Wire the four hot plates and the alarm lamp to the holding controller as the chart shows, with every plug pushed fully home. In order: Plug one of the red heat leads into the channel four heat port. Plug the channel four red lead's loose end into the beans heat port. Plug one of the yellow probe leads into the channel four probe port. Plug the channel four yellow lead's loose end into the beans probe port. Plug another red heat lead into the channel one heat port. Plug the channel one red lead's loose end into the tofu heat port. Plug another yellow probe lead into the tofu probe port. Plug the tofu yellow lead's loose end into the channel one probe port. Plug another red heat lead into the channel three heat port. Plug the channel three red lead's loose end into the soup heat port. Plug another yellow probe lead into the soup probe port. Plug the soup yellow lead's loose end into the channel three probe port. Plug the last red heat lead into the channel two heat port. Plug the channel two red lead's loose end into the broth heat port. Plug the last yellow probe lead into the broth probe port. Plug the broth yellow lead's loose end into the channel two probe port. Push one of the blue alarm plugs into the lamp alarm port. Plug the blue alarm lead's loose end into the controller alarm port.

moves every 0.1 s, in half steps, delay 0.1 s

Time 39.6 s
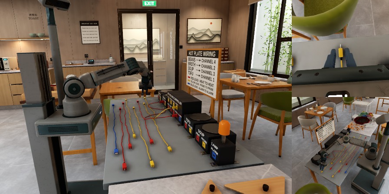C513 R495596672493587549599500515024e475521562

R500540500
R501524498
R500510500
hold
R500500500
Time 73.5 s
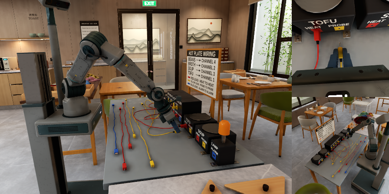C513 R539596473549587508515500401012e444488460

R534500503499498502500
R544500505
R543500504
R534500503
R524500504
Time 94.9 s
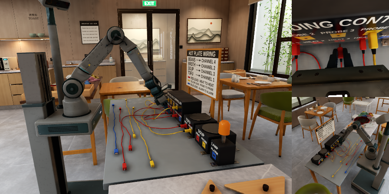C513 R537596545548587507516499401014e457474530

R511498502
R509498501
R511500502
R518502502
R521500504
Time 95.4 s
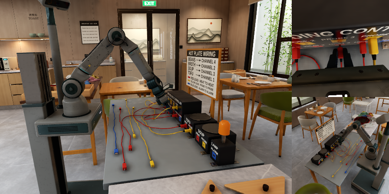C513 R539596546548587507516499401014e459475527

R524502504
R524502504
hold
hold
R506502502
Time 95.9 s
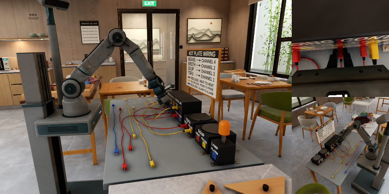C513 R541596546547588507516499401014e460476525

R498502499
hold
R498500499500500500512
R498500499
hold
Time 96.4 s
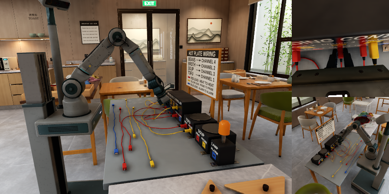C513 R541596546548587507516499401026e460475527

hold
R497498501
R493488500
R488474497
R479450491500508500500e465468473
R473432483500520500500e449456476
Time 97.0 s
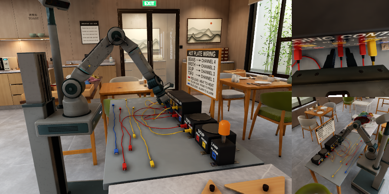C513 R540593546548587507516499401026e458473525

R463422469500530500500
R454426453500536500500
R448436437500538500500
R446448425500540500500
R447462416500540500500
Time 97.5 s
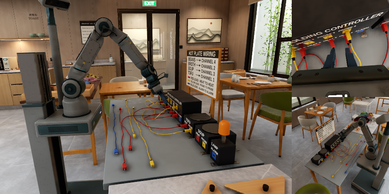C513 R528574534549587493487500401026e438459522

R447474413500540500500
R444484409500540500500
R445492408500540500500
R448498404500540500500
R449502405497540501500
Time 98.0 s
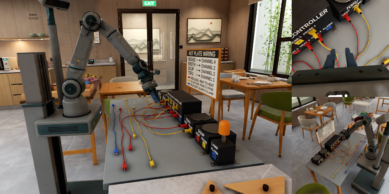C513 R515569511544587478454500411026e427454520

R449508405497540501500
R449512405500540500500
R449516405500540500500
R451518406500540500500
R453522407499540502500
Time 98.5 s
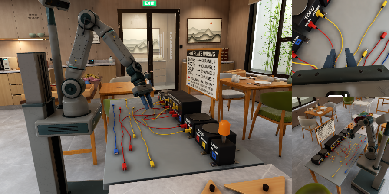C513 R502572487533587463426500433026e426454518

R453524407497540501500e522508481
R453526407498540499500
R453530410500540500500
R455532411500540500500
R457536412498538499500
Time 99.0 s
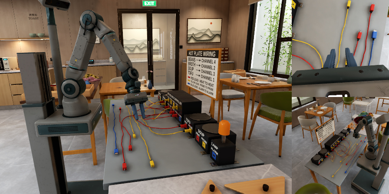C513 R491578465520587455408500460026e431456514

R457538415498538499500
R461538425500534500500
R472536444500524500500
R481530464499514502500
R491518485
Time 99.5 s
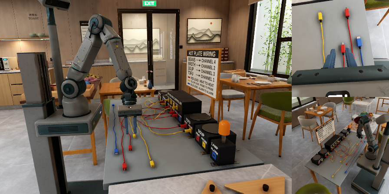C513 R481588445505587451400500490026e445464508

R497506493
hold
hold
hold
hold
R499518497
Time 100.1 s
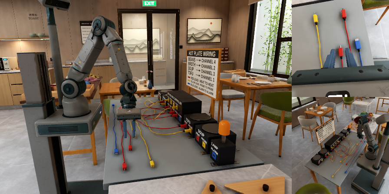C513 R480590443504587450400499492026e446464507

R502538494500498500500
R503552495
R502552497
R500540500498498499500
R500524500
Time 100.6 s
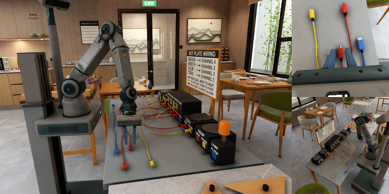C513 R480600442504587450400499491026e460475514

R499510502
hold
hold
R502500501500500500474
hold
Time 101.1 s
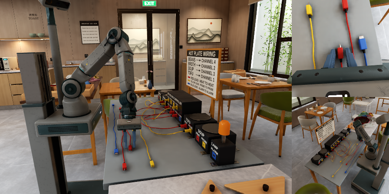C513 R480602442505586450401500490026e462477517

hold
hold
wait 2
R500486500500496500500
R503470499500490500500
R507452500500478500500
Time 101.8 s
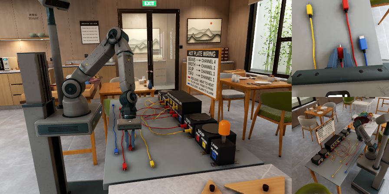C513 R480601442506586450401500488014e459475516

R512444500500466500500
R519440503500460500500
R528442504500460500500e411440442
R539446502502462501500
R547448497500462500500
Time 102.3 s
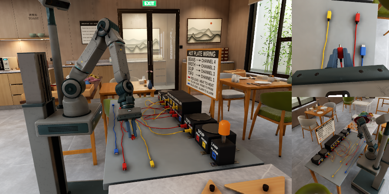C513 R485587443520586454409499459014e441461507

R556462503500460500500
R564474508500458500500
R568486506503460499500
R569494504503460499500
R568504506500460500500
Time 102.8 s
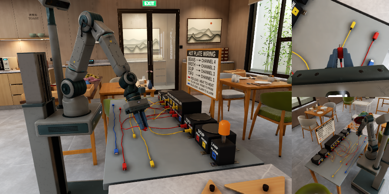C513 R499579444533586463426499433014e432459496

R569510507500458500500
R567518507500458500500
R565520506501460498500
R564524511501460498500
R563526510502460501500
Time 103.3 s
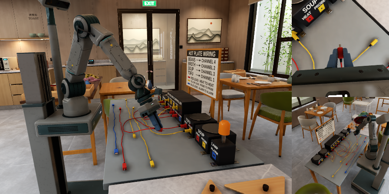C513 R518582446545586478457500410014e433469474

R561528509502460501500e497566405
R560530510500460500500e499574409
R559532512501460498500e502580416
R557532511501460498500e507586423
R553534510500462500500e510590433
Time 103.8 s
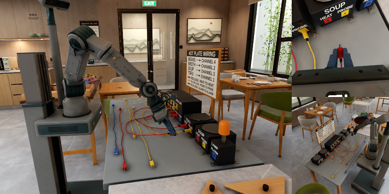C513 R533590448549587496491500400014e434488452

R548532510500464500500e514588445
R541528510500474500500e516570465
R532522506501484498500e516548482
R517512506e512524493
R506504502500496500500e504508498
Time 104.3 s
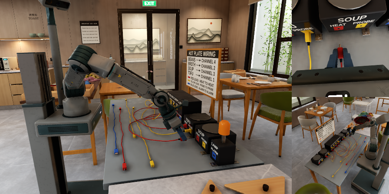C513 R544597450549587508514500401014e437504443

hold
hold
hold
R516498501499500497500
R534498503
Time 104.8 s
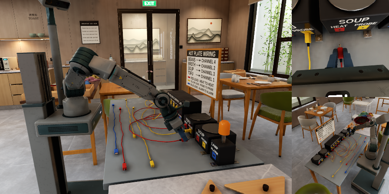C513 R545597450550586508515500401014e438504443

R544500505501498498500
R543498504
R532498502
R524498504
R519500503
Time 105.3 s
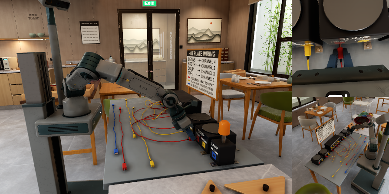C513 R554597451550586509516501401014e444509445

R519500503
R522500502
R524500504
R524500504
R515500503
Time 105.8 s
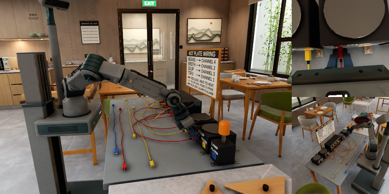C513 R556597452549587509516501401014e447511446

R515500503
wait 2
R506500502e496504495
R499500502
R497500501
R499500502501500498512
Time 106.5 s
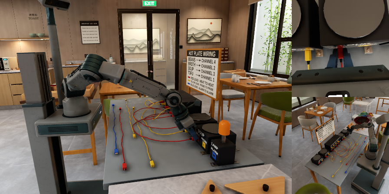C513 R556597452550586508516500401014e446511445

R497500501500500500500
hold
hold
R498498499
R495488497
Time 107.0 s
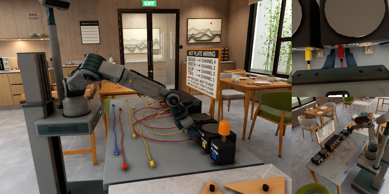C513 R556597452550586508516500401026e446510445

R489476495500502500500
R478468490500512500500
R467470485500522500500
R462474478500532500500
R459478471500538500500
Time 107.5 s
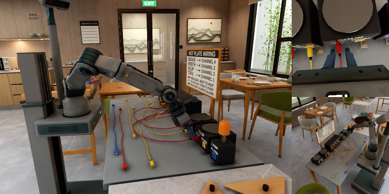C513 R550590449551586503506500400026e441499448

R458482466500540500500
R456486465500540500497
R455488463499542502497e497446546
R456490465499542502500
R456490462500540500500
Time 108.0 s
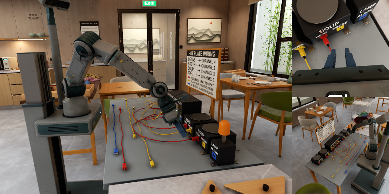C513 R539587440548586485470500405023e439484459

R456492462500540500500
R454494461499542502500
R455496463499542502500
R455498463499540502500
R456498462500540500500
